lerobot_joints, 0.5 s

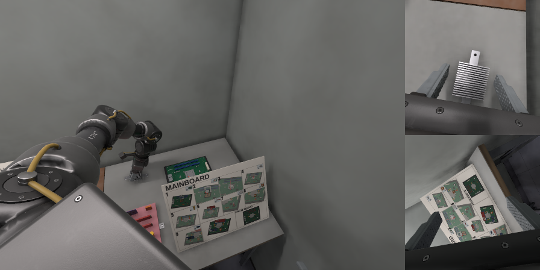R joints -23 34 -34 132 0 -34 -65, 327 -127 980, 67 53 -51, -51 -16 -84, 110. L joints 60 50 -113 53 -66 -8 55, 357 649 850, -35 36 -87, 72 70 0, 76. Torso joints 924. Base. Head 34 43. Camera 118 47 1624, 60 41 -69, 57 -82 0
{"right_j1.pos": -23.2, "right_j2.pos": 34.1, "right_j3.pos": -34.0, "right_j4.pos": 131.7, "right_j5.pos": -0.3, "right_j6.pos": -34.2, "right_j7.pos": -65.0, "right_grip.pos": 100, "left_j1.pos": 60.4, "left_j2.pos": 49.7, "left_j3.pos": -112.8, "left_j4.pos": 52.8, "left_j5.pos": -66.1, "left_j6.pos": -8.0, "left_j7.pos": 55.3, "left_grip.pos": 69, "t1.pos": 923.8, "forward.pos": 0.0, "left.pos": 0.0, "turn_left.pos": 0.0, "pan.pos": 34.5, "tilt.pos": 43.5}

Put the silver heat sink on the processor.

{"right_j1.pos": -23.2, "right_j2.pos": 34.1, "right_j3.pos": -34.0, "right_j4.pos": 131.7, "right_j5.pos": -0.3, "right_j6.pos": -34.2, "right_j7.pos": -65.0, "right_grip.pos": 100, "left_j1.pos": 57.1, "left_j2.pos": 45.6, "left_j3.pos": -113.1, "left_j4.pos": 44.7, "left_j5.pos": -63.4, "left_j6.pos": -5.2, "left_j7.pos": 53.0, "left_grip.pos": 69, "t1.pos": 923.8, "forward.pos": 0.1, "left.pos": 0.0, "turn_left.pos": 0.0, "pan.pos": 34.5, "tilt.pos": 43.5}
